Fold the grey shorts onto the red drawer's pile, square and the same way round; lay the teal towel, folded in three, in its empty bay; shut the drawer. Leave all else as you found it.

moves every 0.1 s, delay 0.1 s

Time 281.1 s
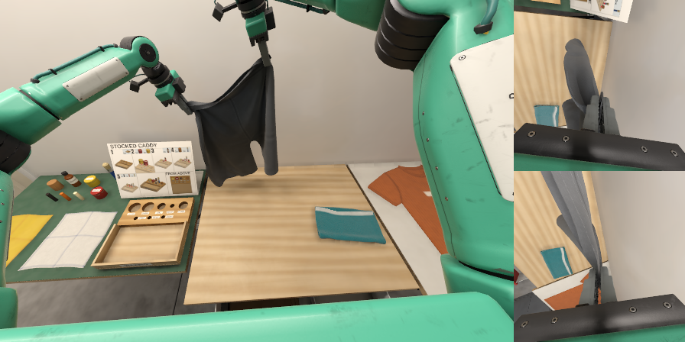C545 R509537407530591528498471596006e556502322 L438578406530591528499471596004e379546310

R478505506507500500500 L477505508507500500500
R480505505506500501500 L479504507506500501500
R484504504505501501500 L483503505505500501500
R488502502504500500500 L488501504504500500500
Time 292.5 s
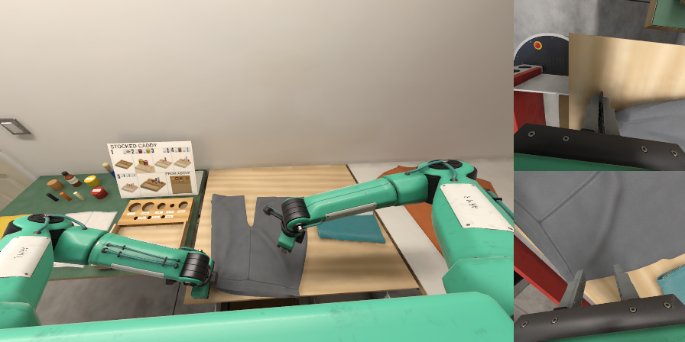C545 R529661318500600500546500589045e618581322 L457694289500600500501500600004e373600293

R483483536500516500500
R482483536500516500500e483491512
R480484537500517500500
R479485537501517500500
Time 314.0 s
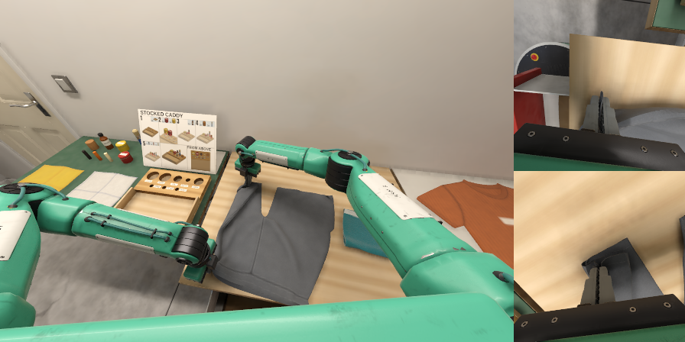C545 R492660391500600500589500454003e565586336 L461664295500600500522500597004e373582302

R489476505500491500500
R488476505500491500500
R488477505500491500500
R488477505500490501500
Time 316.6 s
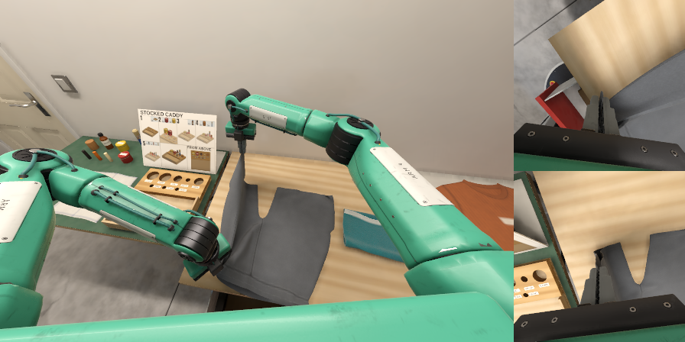C545 R488617396500600500598500480003e562563340 L472645291500600500577500563004e385568315

R524479494 L519484494500518500500
R524481494 L519485494500518500500
R524483494 L519486493500518500500
R524485494 L518487494500517500500
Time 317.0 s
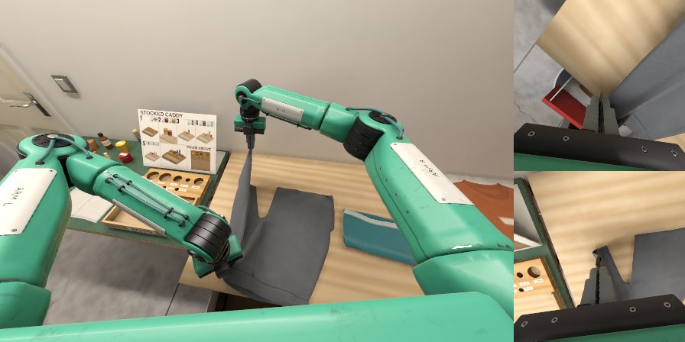C545 R498609394500600500598500480003e572559340 L480639289500600500591500541004e395563321

R523486494 L518489494500516500500
R523487494 L518490494500516500500
R523488493 L518490494499516500500
R524489493 L518491494499515500500
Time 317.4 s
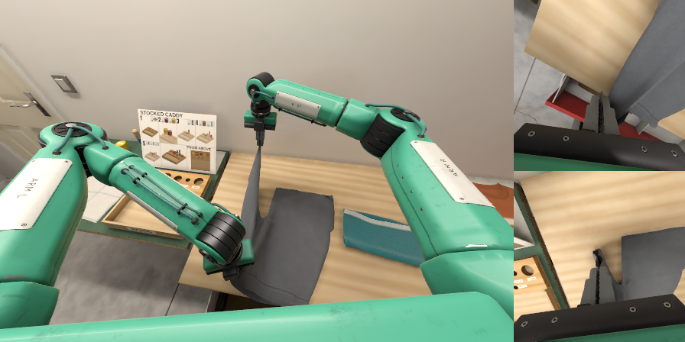C545 R507603392500600500598500481003e582557339 L487634287500600501598500518004e405559325

R524490493 L518492494500515500500
R524491493 L518493495500514500500
R523492493 L517494495500513500500
R515494496 L511496496500509500500
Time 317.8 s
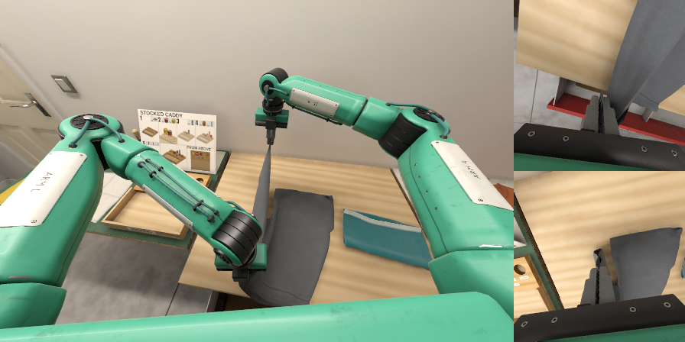C545 R517600389500600500598500480003e591556337 L495631286500600500600500498004e415556329

hold
hold
hold
hold
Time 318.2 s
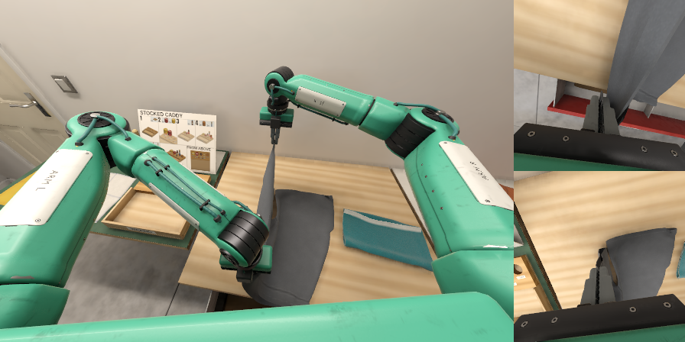C545 R519599388500600500598500481003e595555335 L497630285500600501600500492004e419555329

hold
hold
L499500498
hold
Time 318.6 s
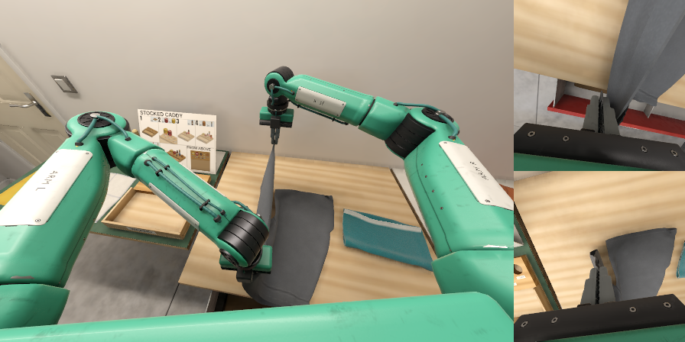C545 R519599388500600500598500481003e595555335 L497630285500600501600500492004e419555329

hold
hold
hold
hold
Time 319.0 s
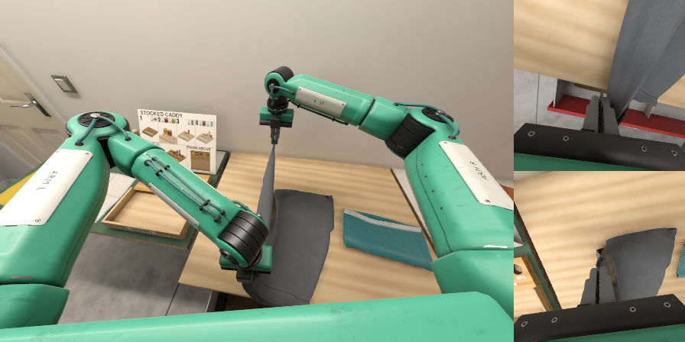C545 R519599388500600500598500481003e595555335 L497631285500600501600500492004e419555329

hold
hold
hold
hold
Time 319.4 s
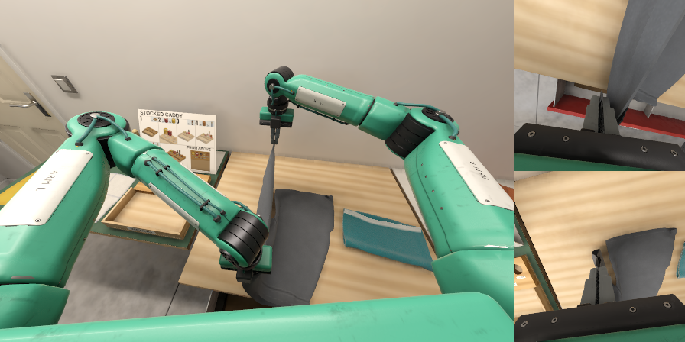C545 R519599388500600500598500481003e595555335 L497631285500600501600500492004e419555329

hold
hold
hold
hold
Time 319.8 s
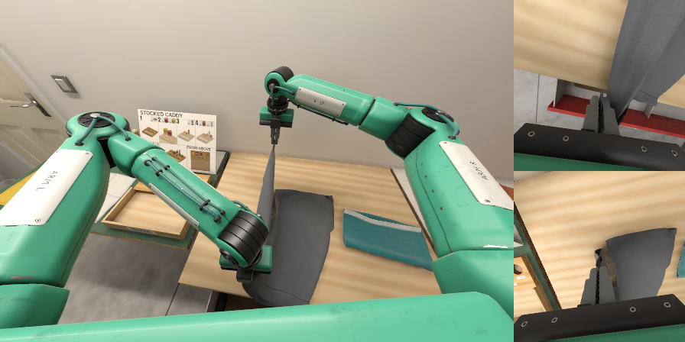C545 R519599388500600500598500481003e595555335 L497631285500600501600500492004e419555329

hold
hold
hold
hold
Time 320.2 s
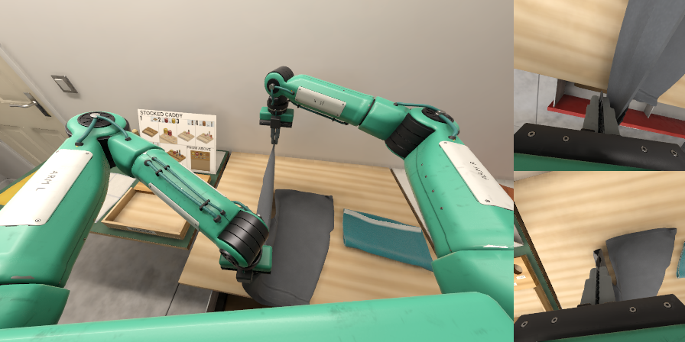C545 R519599388500600500598500481003e595555335 L497631285500600501600500492004e419555329

hold
hold
hold
hold
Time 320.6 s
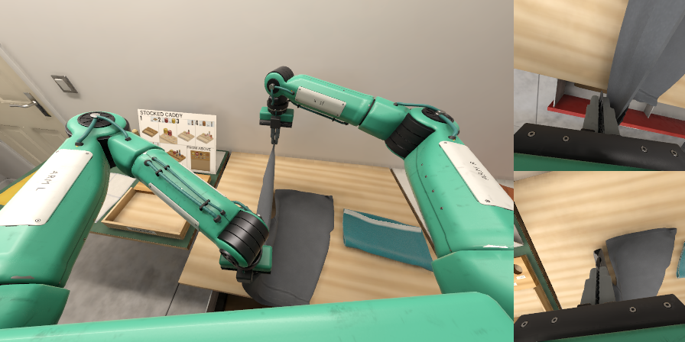C545 R519599388500600500598500481003e595555335 L497631285500600501600500492004e419555329

hold
hold
hold
hold
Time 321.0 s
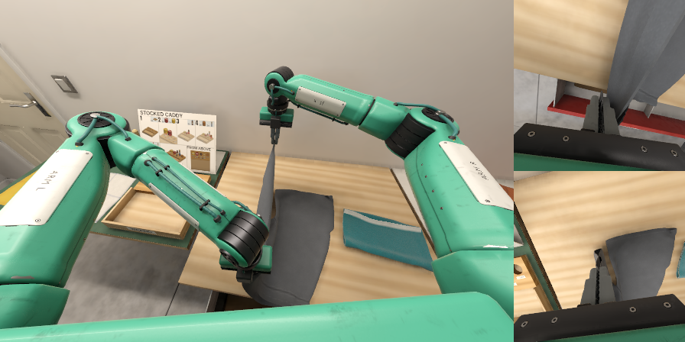C545 R519599388500600500598500481003e595555335 L497631285500600501600500492004e419555329

hold
R507503498501500501500 L505502497499504500500
R515507496501500502500 L511505496499509500500
R520509495501500503500 L514507495500512500500
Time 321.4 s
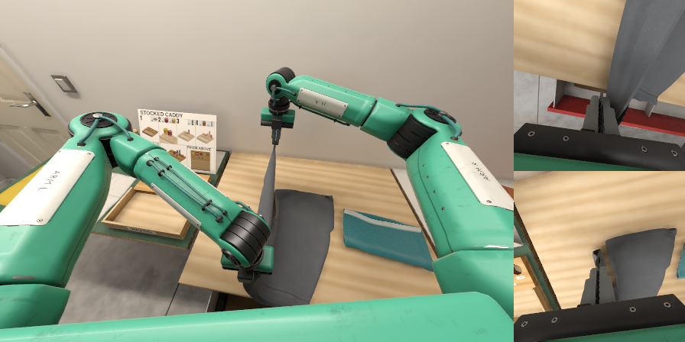C545 R522600388500600500598500481003e597556335 L499631285500600500599500489004e420555330

R520510495501500504500 L514507495500512500500
R520513495501500504500 L513507495500512500500
R520514495500500504500 L513508495500512500500
R521516495501500504500 L513510495500513500500
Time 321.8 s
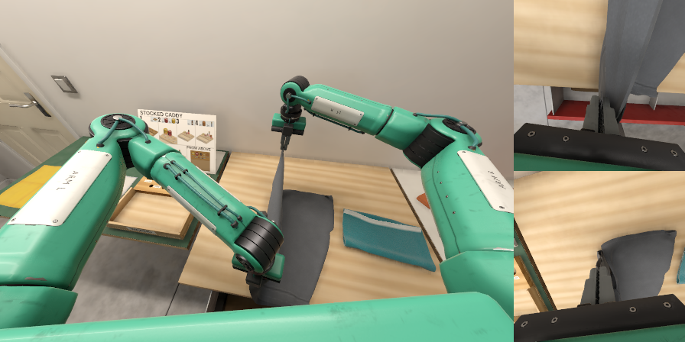C545 R530605386494600501598506481003e606559331 L504634284500600500596500471004e427557331

R523518495501500505500 L513511495500513500500
R525521495502500506500 L513512495499513500500
R525524494502500507500 L513513495499514500500
R526526494502500507500 L512514495500514500500
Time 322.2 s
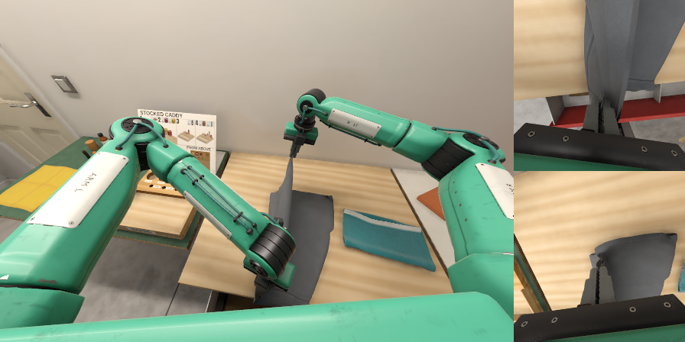C545 R539614384487599503597513481003e617565325 L510639283500600500589500454004e435559332

R526527494501500507500 L512514495500514500500
R526528493501500507500 L512514495500514500500
R526528493502500507500 L512514495500514499500
R526527494502500507500 L511513495500513499500
